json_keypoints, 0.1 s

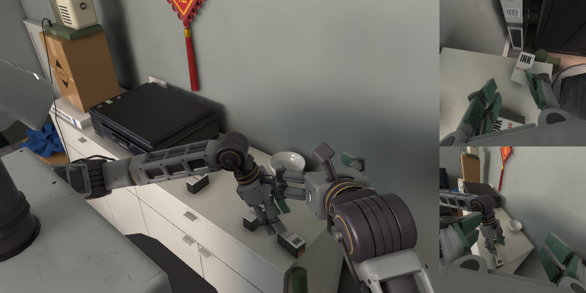R 479 -99 342, 60 72 -35, 77 -63 0, 112. L 550 28 69, 22 -41 -88, -89 -46 0, 58. Camera 17 -360 768, 55 60 -57, 69 -71 -8
{"right": {"points": [408.0, -185.8, 383.9, 428.5, -57.2, 341.7, 530.4, -140.9, 342.0]}, "left": {"points": [523.5, 77.5, 175.2, 514.9, 9.9, 69.0, 584.3, 45.7, 69.3]}}

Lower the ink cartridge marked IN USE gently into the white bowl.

{"right": {"points": [408.1, -185.8, 383.8, 428.6, -57.2, 341.6, 530.5, -140.9, 342.0]}, "left": {"points": [529.1, 79.6, 189.5, 510.7, 12.7, 83.4, 587.8, 40.5, 84.2]}}
